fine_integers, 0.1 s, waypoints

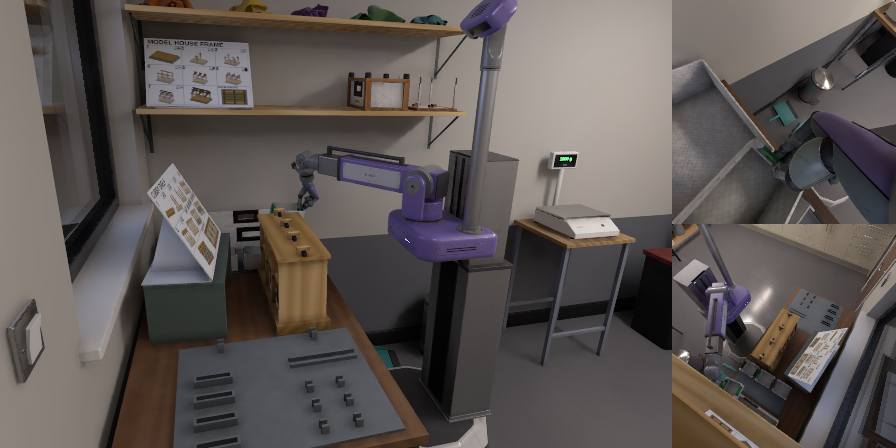R 399 -501 190, 48 1 -88, -84 -29 -46, 0, tips 16 39 122, 23 54 121, 8 53 123, -8 29 65, -17 31 56. Base. Camera 784 1419 757, -26 -91 -31, -96 27 3
39940,-50096,19026,-22369,16513,-5678,0,1559,3869,12248,2314,5416,12098,795,5282,12290,-770,2887,6458,-1666,3062,5650,0,0,0

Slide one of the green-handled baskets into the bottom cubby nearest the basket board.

39897,-49897,19166,-22386,16543,-5739,0,1667,5794,11364,2213,4911,11897,525,4110,11692,-808,2821,6402,-1653,3077,5780,-1268,3144,9
